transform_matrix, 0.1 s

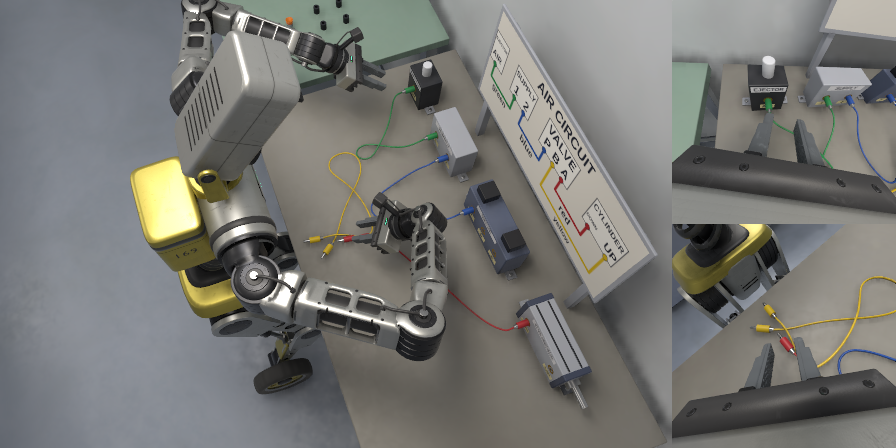R 300 -86 67, -59 41 -69, 58 81 -1, 30. L 487 255 138, 75 -27 -60, -33 -94 0, 30. Base. Camera 102 -599 1364, 11 39 -91, 94 -35 -4
right matrix: -0.562 0.580 -0.589 0.300 0.407 0.814 0.414 -0.086 0.720 -0.007 -0.694 0.067; gripper: 0.030
left matrix: 0.566 -0.334 0.754 0.487 -0.198 -0.943 -0.269 0.255 0.800 0.002 -0.599 0.138; gripper: 0.030
base: 0.000 0.000 0.000

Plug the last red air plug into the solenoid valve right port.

right matrix: -0.582 0.537 -0.610 0.294 0.377 0.844 0.383 -0.078 0.720 -0.007 -0.694 0.058
left matrix: 0.565 -0.334 0.754 0.487 -0.199 -0.942 -0.269 0.255 0.801 0.002 -0.599 0.139
